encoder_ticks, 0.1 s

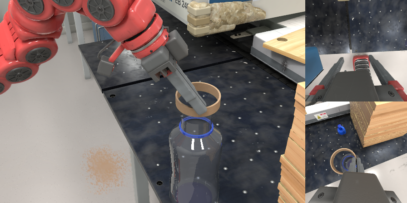R joints 45 16 -29 25 -48 -38 -19, 656 -428 1162, 51 -21 -83, -45 -89 -5, 3. L joints -20 37 7 1 -6 -38 4, 710 78 1224, 0 0 -100, 0 -100 0, 80. Torso joints 821. Camera 404 -837 1484, 32 77 -55, 91 -40 -4
2557,2229,1718,2335,1498,1619,1837,3,1820,2467,2131,2056,1984,1621,2096,80,821

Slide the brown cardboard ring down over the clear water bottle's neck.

2563,2228,1727,2340,1500,1613,1819,0,1821,2467,2130,2056,1985,1621,2096,80,821
